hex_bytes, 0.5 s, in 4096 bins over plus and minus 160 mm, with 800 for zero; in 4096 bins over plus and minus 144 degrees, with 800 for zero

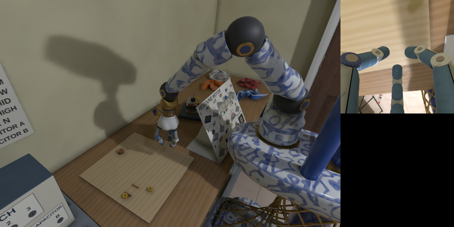R -14 559 651, -4 100 -1, 97 4 23, 28, tips 0 -22 147, 19 11 147, -19 11 146. Base. Camera 681, 0 53 85, 100 0 0

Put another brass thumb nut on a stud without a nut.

34D4718EA7ED80672ECC4800800800800800800800800800800800800
